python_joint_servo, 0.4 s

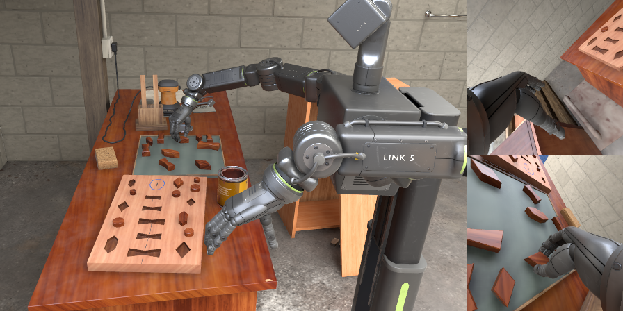R joints 82 65 -103 49 140 -60 -81, 540 -508 30, 1 0 -100, 68 73 0, 23, tips 12 19 105, 20 55 106, 5 55 106, -9 34 55, -18 32 50. L joints 46 127 -40 123 113 -50 8, 353 445 272, 0 0 -100, -100 0 0, 81, tips 13 10 103, 18 -89 104, 3 -90 105, -11 -90 102, -24 -88 86. Torso joints 789. Base. Camera 393 1040 720, -3 -90 -44, -100 1 4
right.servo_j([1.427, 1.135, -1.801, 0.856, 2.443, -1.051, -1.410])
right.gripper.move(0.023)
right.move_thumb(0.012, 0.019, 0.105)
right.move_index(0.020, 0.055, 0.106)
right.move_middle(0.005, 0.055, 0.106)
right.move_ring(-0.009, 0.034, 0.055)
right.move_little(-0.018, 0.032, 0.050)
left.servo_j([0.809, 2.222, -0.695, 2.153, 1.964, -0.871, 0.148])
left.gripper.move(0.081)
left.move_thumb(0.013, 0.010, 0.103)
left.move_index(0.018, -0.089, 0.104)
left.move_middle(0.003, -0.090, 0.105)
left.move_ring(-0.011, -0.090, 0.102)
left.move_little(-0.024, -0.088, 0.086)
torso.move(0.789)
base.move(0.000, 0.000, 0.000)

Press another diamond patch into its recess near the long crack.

right.servo_j([1.452, 1.152, -1.803, 0.882, 2.422, -1.058, -1.387])
right.gripper.move(0.008)
right.move_thumb(0.013, 0.032, 0.102)
right.move_index(0.019, 0.050, 0.103)
right.move_middle(0.005, 0.050, 0.103)
right.move_ring(-0.009, 0.034, 0.052)
right.move_little(-0.017, 0.034, 0.047)
